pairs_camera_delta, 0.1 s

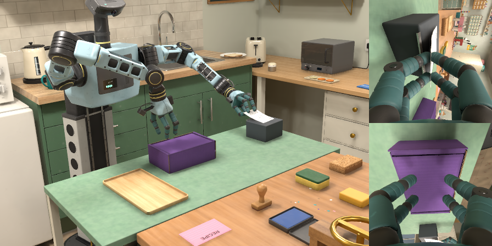R -67 29 1572, 19 88 44, -58 -26 78, 40, tips 19 -28 131, 19 28 132, -19 28 131, -19 -28 131. L 296 -53 1901, 51 56 -65, 15 -80 -58, 0, tips 19 6 130, 19 -5 130, -19 -5 130, -19 7 130. Base. Camera 653, -4 -95 -31

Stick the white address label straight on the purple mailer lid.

R: position x=-1 y=-1 z=+0 rotation rx=+0.0 ry=+0.0 rz=+0.1 index index_x=+0 index_y=+0 index_z=+0 middle middle_x=+0 middle_y=+0 middle_z=+0 ring ring_x=+0 ring_y=+0 ring_z=+0 | L: position x=-5 y=-32 z=-13 rotation rx=+2.3 ry=+0.4 rz=+1.7 thumb thumb_x=+0 thumb_y=-8 thumb_z=-4 index index_x=+0 index_y=+13 index_z=-7 middle middle_x=+0 middle_y=+13 middle_z=-7 ring ring_x=+0 ring_y=-15 ring_z=-8 | base forward=+0 left=+0 turn_left=+0.0
